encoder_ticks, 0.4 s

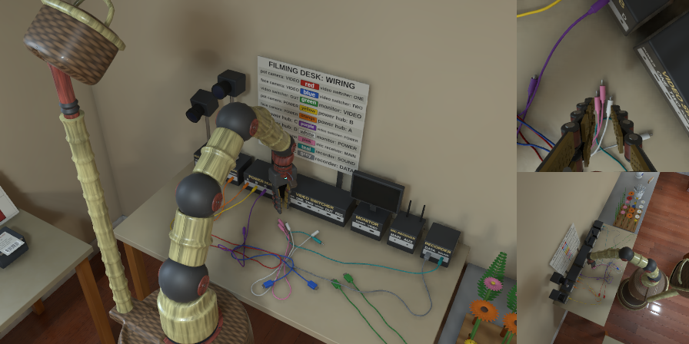R joints -5 28 27 82 0 43 -52, 659 55 965, 0 0 -100, 84 -54 0, 24. Torso joints 296. Base. Camera -596 -626 2271, 66 41 -63, 52 -85 -1
1991,2366,2353,2984,2044,2533,1455,24,296,0,0,2048

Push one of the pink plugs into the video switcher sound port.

1981,2389,2353,2966,2043,2529,1469,15,296,0,0,2048
